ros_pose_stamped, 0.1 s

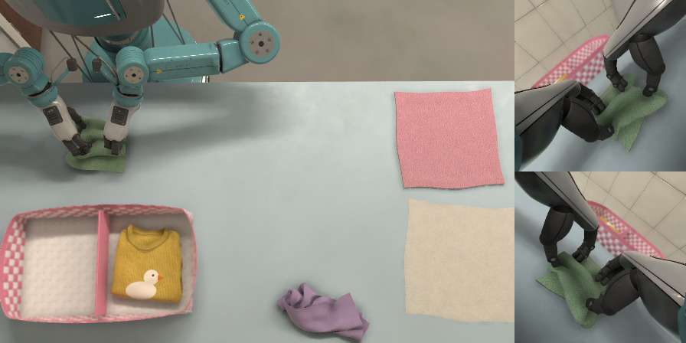R 426 -7 815, 0 18 -98, 97 24 5, 38, tips 15 20 124, 21 71 125, 4 74 125. L 428 77 815, 0 -18 -98, -97 24 -4, 33, tips 15 -23 124, 21 -71 125, 4 -71 125. Base. Camera 818 418 2042, -23 0 -97, 1 100 0
right_pose: {position: {x: 0.4261, y: -0.0068, z: 0.8150}, orientation: {x: -0.613, y: -0.785, z: -0.072, w: 0.055}}
right_gripper: {position: 0.0380}
right_thumb: {thumb_x: 0.0147, thumb_y: 0.0197, thumb_z: 0.1238}
right_index: {index_x: 0.0210, index_y: 0.0715, index_z: 0.1253}
right_middle: {middle_x: 0.0037, middle_y: 0.0738, middle_z: 0.1247}
left_pose: {position: {x: 0.4275, y: 0.0774, z: 0.8154}, orientation: {x: 0.612, y: -0.786, z: 0.069, w: 0.057}}
left_gripper: {position: 0.0331}
left_thumb: {thumb_x: 0.0151, thumb_y: -0.0227, thumb_z: 0.1241}
left_index: {index_x: 0.0211, index_y: -0.0708, index_z: 0.1251}
left_middle: {middle_x: 0.0040, middle_y: -0.0708, middle_z: 0.1250}
base: {forward: 0.0000, left: 0.0000, turn_left: 0.000}

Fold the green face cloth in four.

right_pose: {position: {x: 0.4260, y: -0.0068, z: 0.8160}, orientation: {x: -0.613, y: -0.785, z: -0.072, w: 0.055}}
right_gripper: {position: 0.0041}
right_thumb: {thumb_x: 0.0177, thumb_y: 0.0487, thumb_z: 0.1168}
right_index: {index_x: 0.0210, index_y: 0.0585, index_z: 0.1213}
right_middle: {middle_x: 0.0047, middle_y: 0.0648, middle_z: 0.1227}
left_pose: {position: {x: 0.4275, y: 0.0774, z: 0.8163}, orientation: {x: 0.612, y: -0.786, z: 0.069, w: 0.057}}
left_gripper: {position: 0.0310}
left_thumb: {thumb_x: 0.0151, thumb_y: -0.0257, thumb_z: 0.1241}
left_index: {index_x: 0.0211, index_y: -0.0705, index_z: 0.1251}
left_middle: {middle_x: 0.0042, middle_y: -0.0713, middle_z: 0.1254}
base: {forward: 0.0001, left: 0.0000, turn_left: 0.000}
